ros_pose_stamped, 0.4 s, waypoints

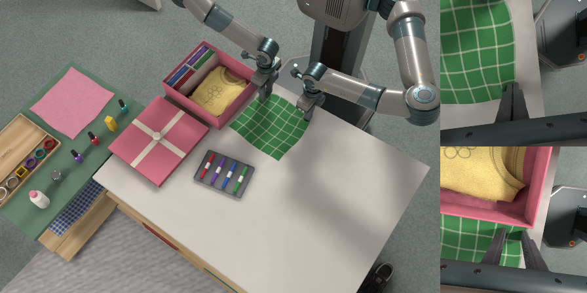R 463 -36 13, 0 0 -100, -100 3 0, 35. L 461 154 13, -1 -1 -100, -100 4 0, 1. Base. Camera 1302 512 1527, -32 -33 -89, -59 80 -8
right_pose: {position: {x: 0.4631, y: -0.0357, z: 0.0134}, orientation: {x: 0.696, y: -0.718, z: 0.001, w: 0.002}}
right_gripper: {position: 0.0353}
left_pose: {position: {x: 0.4606, y: 0.1535, z: 0.0134}, orientation: {x: 0.694, y: -0.720, z: 0.000, w: 0.004}}
left_gripper: {position: 0.0011}
base: {forward: 0.0000, left: 0.0000, turn_left: 0.000}

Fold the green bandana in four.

right_pose: {position: {x: 0.4685, y: -0.0359, z: 0.0126}, orientation: {x: 0.695, y: -0.719, z: 0.002, w: 0.002}}
right_gripper: {position: 0.0273}
left_pose: {position: {x: 0.4605, y: 0.1538, z: 0.0115}, orientation: {x: 0.694, y: -0.720, z: 0.001, w: 0.002}}
left_gripper: {position: 0.0008}
base: {forward: -0.0002, left: -0.0001, turn_left: 0.000}
